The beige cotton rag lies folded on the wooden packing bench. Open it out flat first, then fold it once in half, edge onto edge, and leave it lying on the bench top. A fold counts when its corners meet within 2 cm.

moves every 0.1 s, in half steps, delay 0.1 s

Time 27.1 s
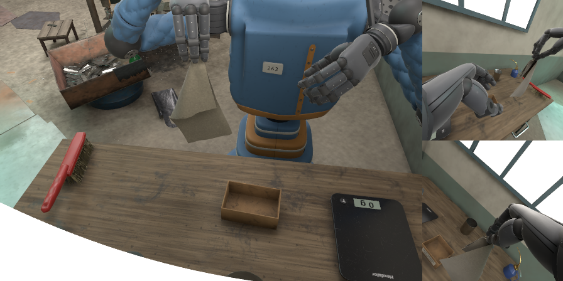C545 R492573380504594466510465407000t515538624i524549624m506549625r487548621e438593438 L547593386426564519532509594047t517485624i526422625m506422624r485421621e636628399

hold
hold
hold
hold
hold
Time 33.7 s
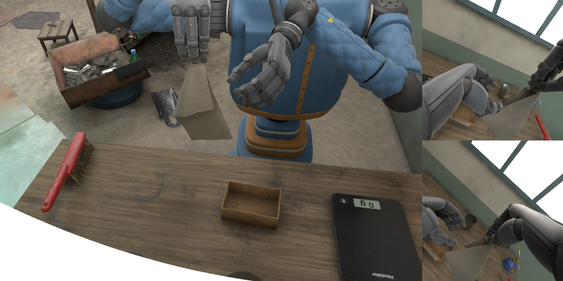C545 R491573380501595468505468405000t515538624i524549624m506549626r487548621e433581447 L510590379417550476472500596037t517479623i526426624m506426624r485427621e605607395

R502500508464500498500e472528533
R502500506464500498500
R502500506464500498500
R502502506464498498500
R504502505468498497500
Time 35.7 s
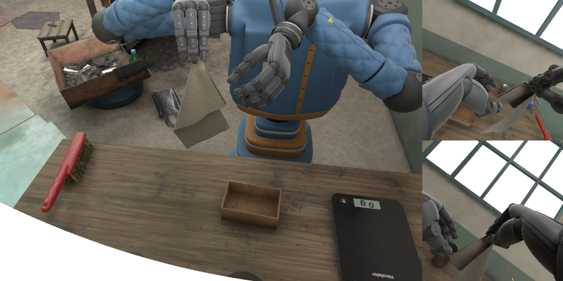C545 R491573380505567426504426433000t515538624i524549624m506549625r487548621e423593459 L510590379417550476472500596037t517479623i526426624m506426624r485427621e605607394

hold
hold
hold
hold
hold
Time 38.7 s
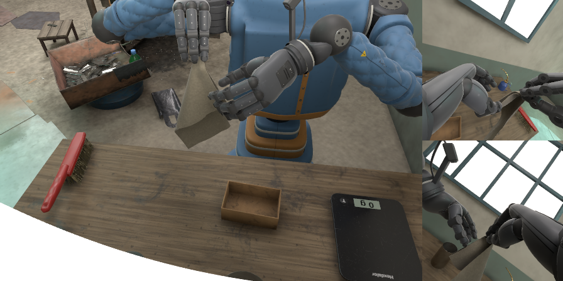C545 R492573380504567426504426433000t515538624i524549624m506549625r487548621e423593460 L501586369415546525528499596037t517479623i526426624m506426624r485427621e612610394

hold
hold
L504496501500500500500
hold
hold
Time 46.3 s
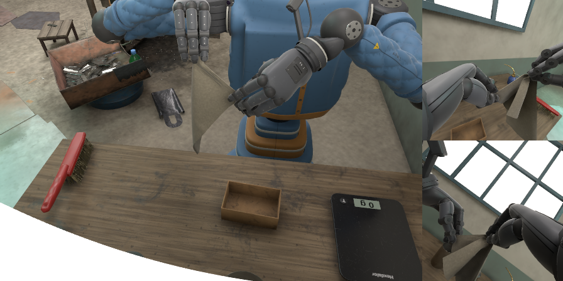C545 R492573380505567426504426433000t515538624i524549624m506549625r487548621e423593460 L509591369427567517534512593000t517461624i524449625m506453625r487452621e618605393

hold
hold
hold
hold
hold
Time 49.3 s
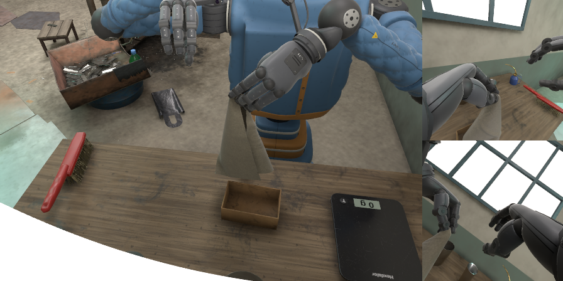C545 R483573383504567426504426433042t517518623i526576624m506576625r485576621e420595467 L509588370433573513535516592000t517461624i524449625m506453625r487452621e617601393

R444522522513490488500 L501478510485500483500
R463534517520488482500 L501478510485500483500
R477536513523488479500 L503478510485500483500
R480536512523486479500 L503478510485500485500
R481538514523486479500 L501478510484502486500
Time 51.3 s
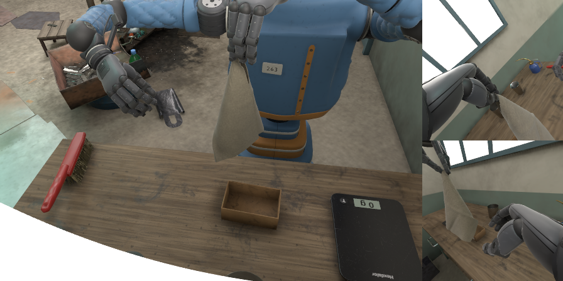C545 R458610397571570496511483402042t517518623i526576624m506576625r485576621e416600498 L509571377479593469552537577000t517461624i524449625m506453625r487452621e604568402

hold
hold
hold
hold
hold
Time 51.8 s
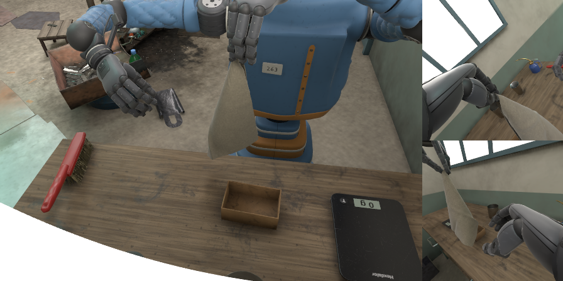C545 R458610397571570496511483402042t517518623i526576624m506576625r485576621e416600498 L509572377479593469552537577000t517461624i524449625m506453625r487452621e604568402

hold
hold
hold
hold
hold
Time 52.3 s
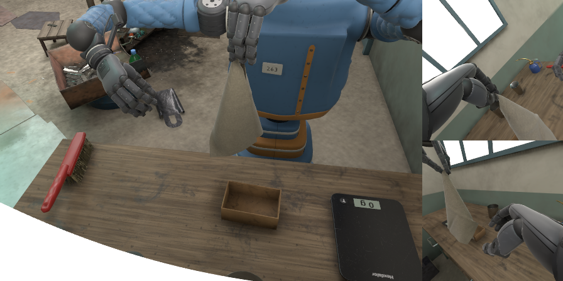C545 R458610397571570496511483402042t517518623i526576624m506576625r485576621e416600498 L509572377479593469552537577000t517461624i524449625m506453625r487452621e604568402

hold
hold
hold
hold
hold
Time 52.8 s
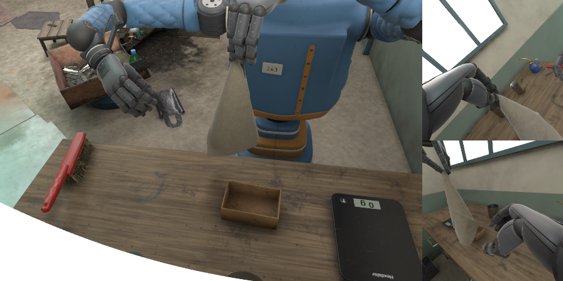C545 R458610397571570496511483402042t517518623i526576624m506576625r485576621e416600498 L509572377479593469552537577000t517461624i524449625m506453625r487452621e604568402

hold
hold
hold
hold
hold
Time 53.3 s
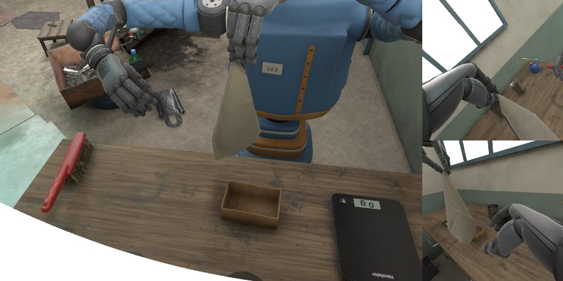C545 R458610397571570496511483402042t517518623i526576624m506576625r485576621e416600498 L509572377479593469552537577000t517461624i524449625m506453625r487452621e604568402

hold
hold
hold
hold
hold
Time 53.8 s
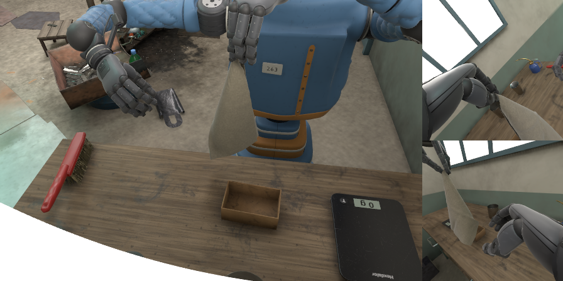C545 R458610397571570496511483402042t517518623i526576624m506576625r485576621e416600498 L509572377479593469552537577000t517461624i524449625m506453625r487452621e604568402

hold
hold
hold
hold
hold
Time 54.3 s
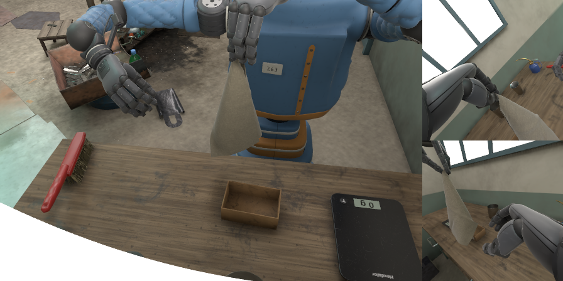C545 R458610397571570496511483402042t517518623i526576624m506576625r485576621e416600498 L509572377479593469552537577000t517461624i524449625m506453625r487452621e604568402

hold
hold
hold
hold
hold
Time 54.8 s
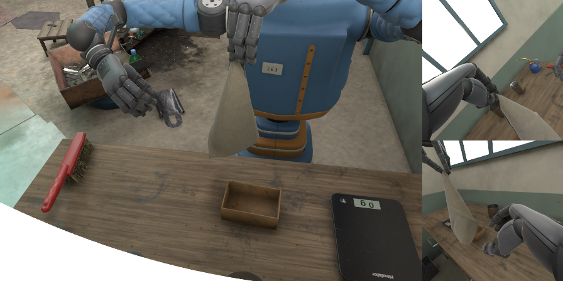C545 R458610397571570496511483402042t517518623i526576624m506576625r485576621e416600498 L509572377479593469552537577000t517461624i524449625m506453625r487452621e604568402

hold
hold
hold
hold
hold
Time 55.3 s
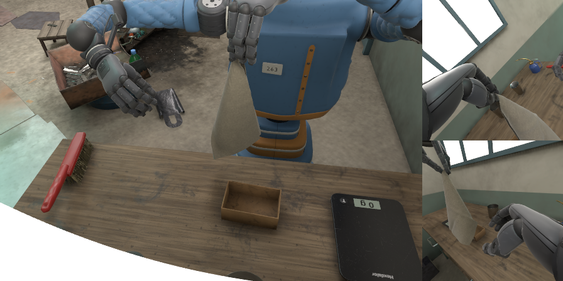C545 R458610397571570496511483402042t517518623i526576624m506576625r485576621e416600498 L509572377479593469552537577000t517461624i524449625m506453625r487452621e604568402

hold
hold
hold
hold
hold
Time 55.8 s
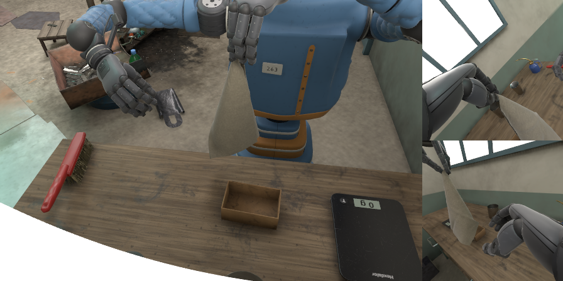C545 R458610397571570496511483402042t517518623i526576624m506576625r485576621e416600498 L509572377479593469552537577000t517461624i524449625m506453625r487452621e604568402

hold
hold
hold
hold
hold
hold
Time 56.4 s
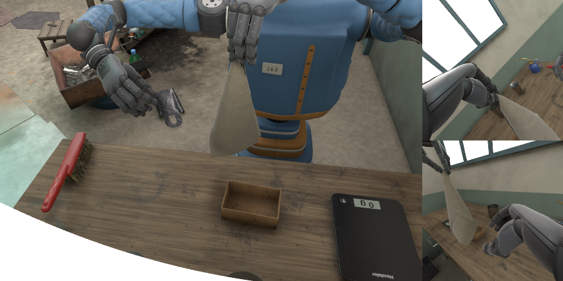C545 R458610397571570496511483402042t517518623i526576624m506576625r485576621e416600498 L509572377479593469552537577000t517461624i524449625m506453625r487452621e604568402

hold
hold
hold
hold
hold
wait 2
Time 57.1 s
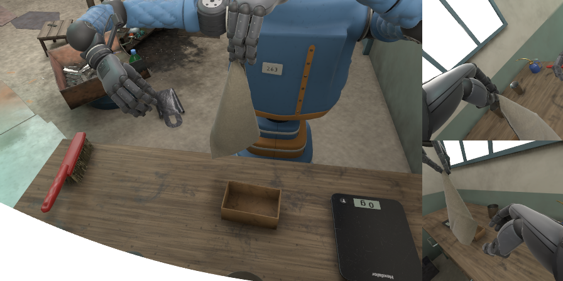C545 R458610397571570496511483402042t517518623i526576624m506576625r485576621e416600498 L509572377479593469552537577000t517461624i524449625m506453625r487452621e604568402

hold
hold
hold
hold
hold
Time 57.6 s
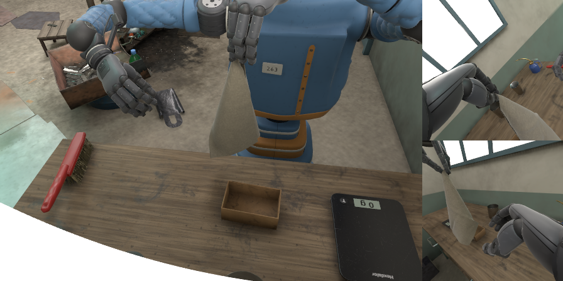C545 R458610397571570496511483402042t517518623i526576624m506576625r485576621e416600498 L509572377479593469552537577000t517461624i524449625m506453625r487452621e604568402

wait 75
L504496505499514504500
L504498507498530509500
R504496501 L507498509497536513500
L505498509497536513500
L505498509499536513500
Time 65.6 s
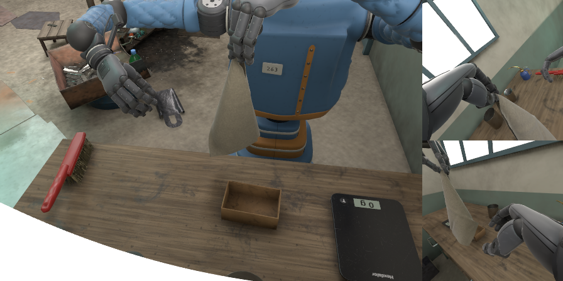C545 R458610397571570496511483402042t517518623i526576624m506576625r485576621e416600498 L509571378466590474564542564000t517461624i524448625m506453625r487452621e609574398

L502498508499536513500
L504498507497534511500
L504498507497534511500
L504498507499536513500
L504498507499536513500
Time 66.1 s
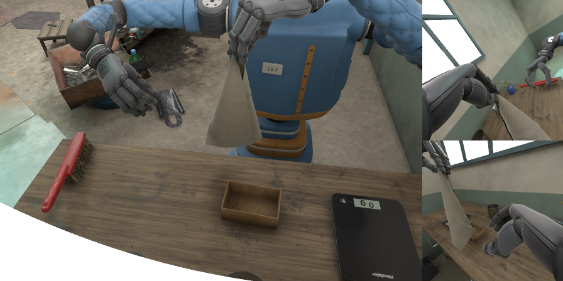C545 R458610397571570496511483402042t517518623i526576624m506576625r485576621e416600498 L509571380450585487577551539000t517461624i524448625m506453625r487452621e616585394

L504500507497534513500
L502500508497534511500
L502498508499534511500
L502498508499536513500
L502500506497536513500
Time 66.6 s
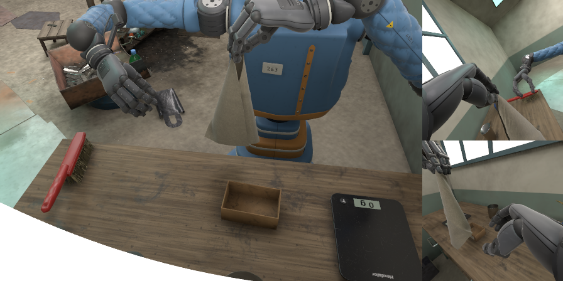C545 R458610397571570496511483402042t517518623i526576624m506576625r485576621e416600498 L508571382439579504579560513000t516461624i524448625m506453625r487452621e616596393

L502500506497534511500
L500498508497534511500
L500498508497536511500
L502498506497536511500
L502500506499534511500e459496509
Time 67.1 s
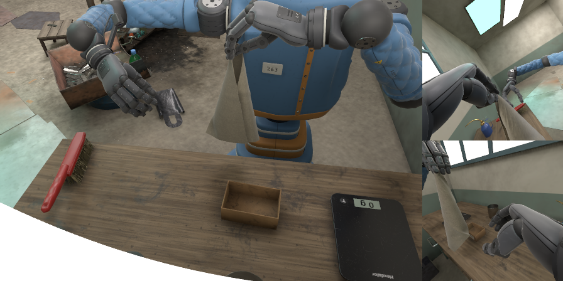C545 R458610397571570496511483402042t517518623i526576624m506576625r485576621e416600498 L508571384435572525571569485000t516461624i524448625m506453625r487452621e607604394

L500500508499534511500e465482508
L501498510497536513500e467470507
L500500508497536513500e461460509
L500498506497532511500e458452514
L502496506498518507500
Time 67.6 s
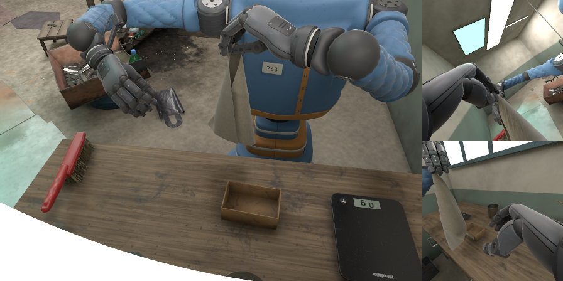C545 R458610397571570496511483402042t517518623i526576624m506576625r485576621e416600498 L507572386439565545554576463000t516461624i524448625m506453625r487452621e597599396

hold
hold
hold
hold
hold
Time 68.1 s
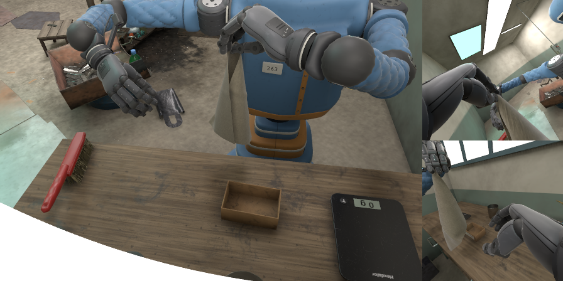C545 R458610397571570496511483402042t517518623i526576624m506576625r485576621e416600498 L507572386440564548550577460000t516461624i524448625m506453625r487452621e594595397

L503498503
hold
L504498505500502500500
L504498505
hold
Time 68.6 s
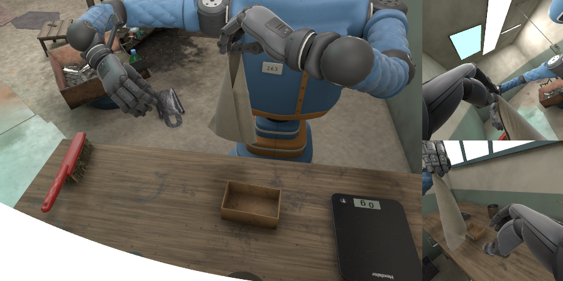C545 R458610397571570496511483402042t517518623i526576624m506576625r485576621e416600498 L507572387441564548550577460000t516461624i524448625m506453625r487452621e594595398

hold
hold
hold
hold
hold
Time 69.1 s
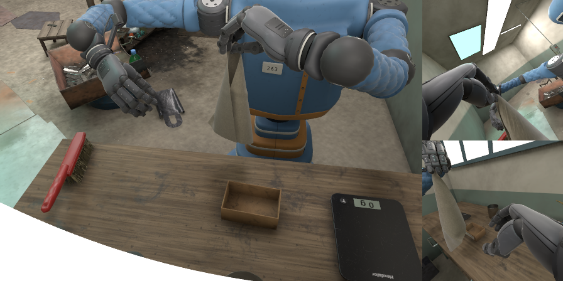C545 R458610397571570496511483402042t517518623i526576624m506576625r485576621e416600498 L507572387441564548550577460000t516461624i524448625m506453625r487452621e594595398

hold
hold
hold
hold
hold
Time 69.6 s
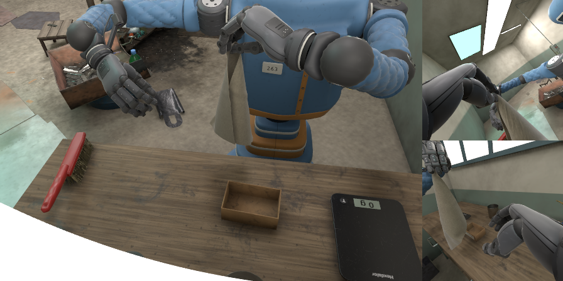C545 R458610397571570496511483402042t517518623i526576624m506576625r485576621e416600498 L507572387441564548550577460000t516461624i524448625m506453625r487452621e594595398

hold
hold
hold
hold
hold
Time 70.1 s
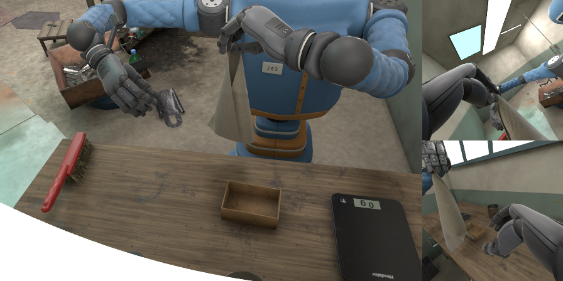C545 R458610397571570496511483402042t517518623i526576624m506576625r485576621e416600498 L507572387441564548550577460000t516461624i524448625m506453625r487452621e594595398

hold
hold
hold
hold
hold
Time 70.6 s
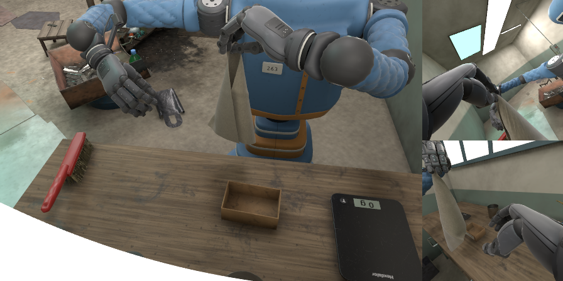C545 R458610397571570496511483402042t517518623i526576624m506576625r485576621e416600498 L507572387441564548550577460000t516461624i524448625m506453625r487452621e594595398

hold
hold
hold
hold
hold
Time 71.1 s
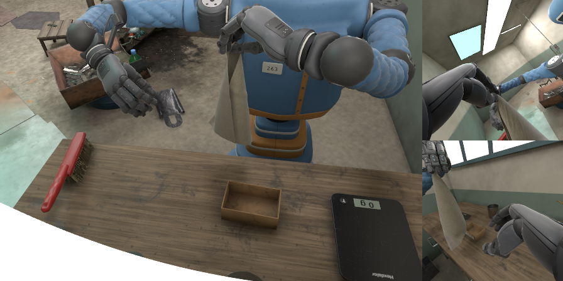C545 R458610397571570496511483402042t517518623i526576624m506576625r485576621e416600498 L507572387441564548550577460000t516461624i524448625m506453625r487452621e594595398

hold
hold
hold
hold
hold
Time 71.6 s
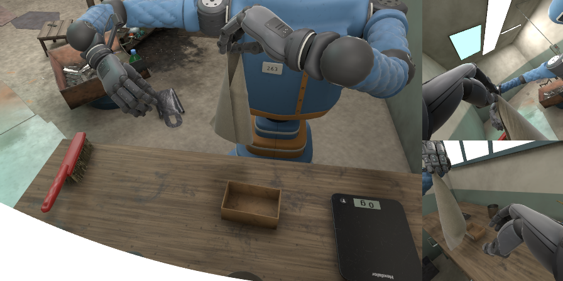C545 R458610397571570496511483402042t517518623i526576624m506576625r485576621e416600498 L507572387441564548550577460000t516461624i524448625m506453625r487452621e594595398

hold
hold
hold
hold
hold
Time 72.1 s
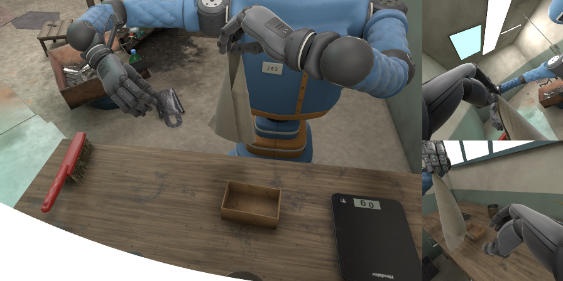C545 R458610397571570496511483402042t517518623i526576624m506576625r485576621e416600498 L507572387441564548550577460000t516461624i524448625m506453625r487452621e594595398

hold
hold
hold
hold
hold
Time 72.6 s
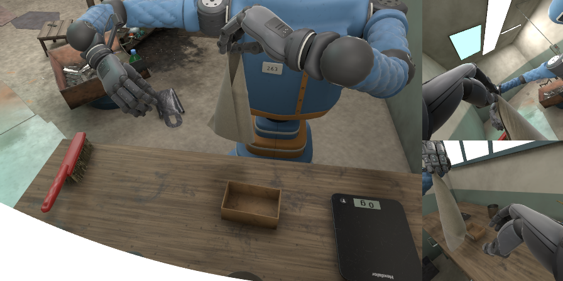C545 R458610397571570496511483402042t517518623i526576624m506576625r485576621e416600498 L507572387441564548550577460000t516461624i524448625m506453625r487452621e594595398

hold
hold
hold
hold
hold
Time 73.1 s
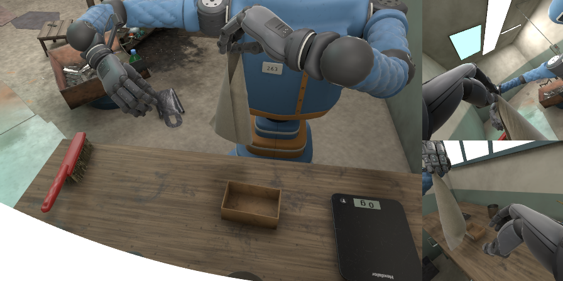C545 R458610397571570496511483402042t517518623i526576624m506576625r485576621e416600498 L507572387441564548550577460000t516461624i524448625m506453625r487452621e594595398

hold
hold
L509498504494486493500e537500490
L514498506490472488500e569502480
L519498507490468486500
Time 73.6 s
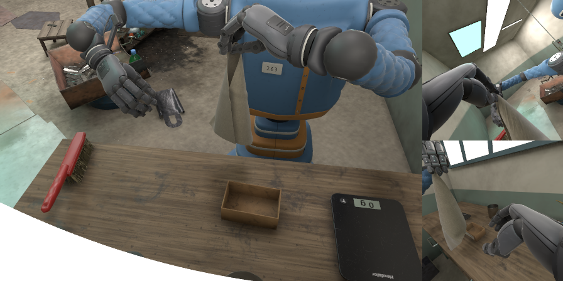C545 R458610397571570496511483402042t517518623i526576624m506576625r485576621e416600498 L508572387440568542556574462000t516461624i524448625m506453625r487452621e597595396

L515498508492468486500
L512498507492466486500
L512498505490466486500
L514498506490468486500
L512498507490468486500
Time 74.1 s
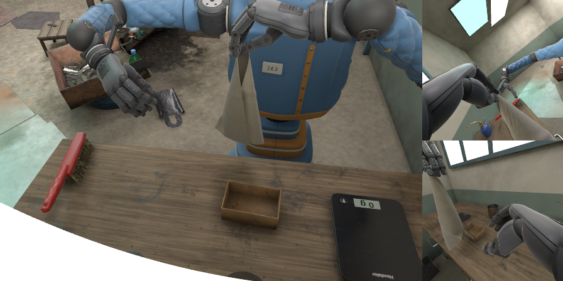C545 R458610397571570496511483402042t517518623i526576624m506576625r485576621e416600498 L511573387441579516575562476000t516461624i524448625m506453625r487452621e615592394

L512498505491468484500
L512498505493468483500
L510498507493468483500
L510498506495468483500
L510498506497468482500
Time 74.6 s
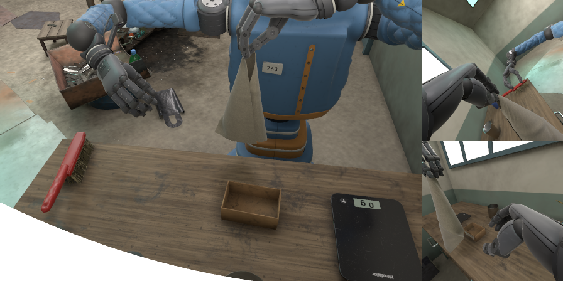C545 R458610397571570496511483402042t517518623i526576624m506576625r485576621e416600498 L514573387452588493588548497000t516461624i524448625m506453625r487452621e626579396

L512498505499468482500
L512498505497468482500
L509498504497468482500
L509500504497468482500
L509500504497468482500
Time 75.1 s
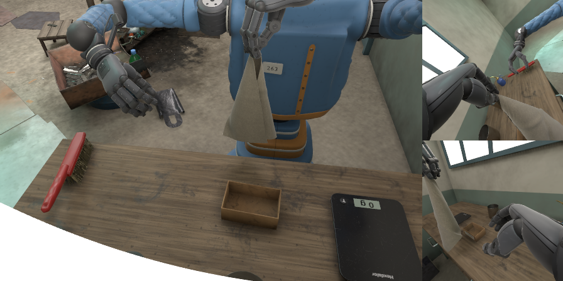C545 R458610397571570496511483402042t517518623i526576624m506576625r485576621e416600498 L517574387473594479591532525000t516461624i524448625m506453625r487452621e626563402

L509500504501468481500
L509498504503468482500
L509500504506468484500
L511500501508468483500
L511500501508470483500e459472524
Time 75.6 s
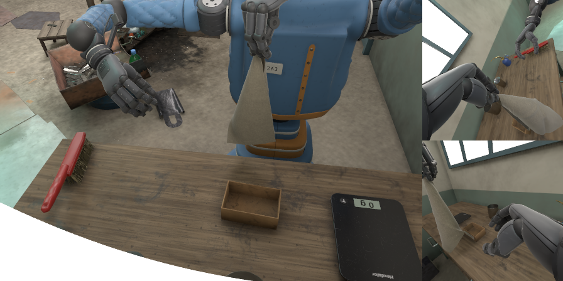C545 R458610397571570496511483402042t517518623i526576624m506576625r485576621e416600498 L520575387496597477584516553000t516460624i524448625m506454624r487452621e619552409

L511500501508470483500e457474525
L511500501508468483500e455480523
L510500499510468483500e452486520
L510500499510470485500
L510500499511470487500
